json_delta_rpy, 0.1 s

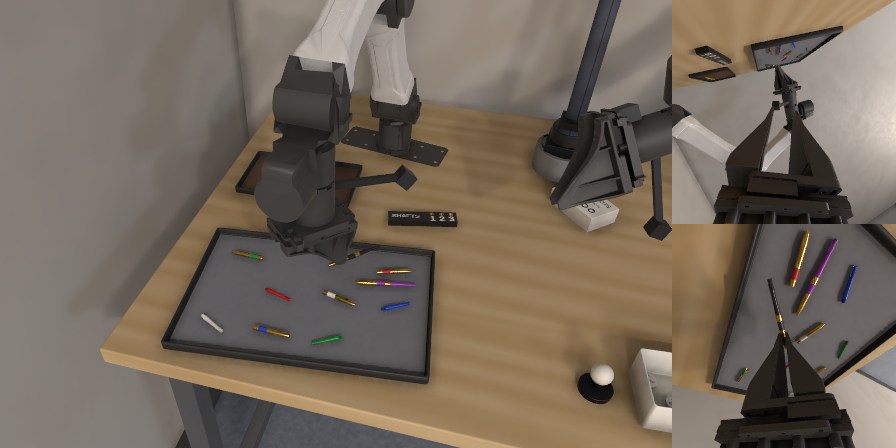R 428 -240 846, 5 0 -100, 56 83 3, 6. L 292 19 935, 51 -80 -32, 83 36 42, 26. Camera 958 11 1398, -69 -33 -64, -43 90 0

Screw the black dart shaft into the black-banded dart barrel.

{"right": {"position": {"x": 1.8, "y": -2.6, "z": -8.7}, "rotation": {"roll": -0.3, "pitch": -0.1, "yaw": 0.1}, "grip": 0.01}, "left": {"position": {"x": 0.0, "y": -1.2, "z": 2.3}, "rotation": {"roll": -3.7, "pitch": 4.4, "yaw": 3.1}}}
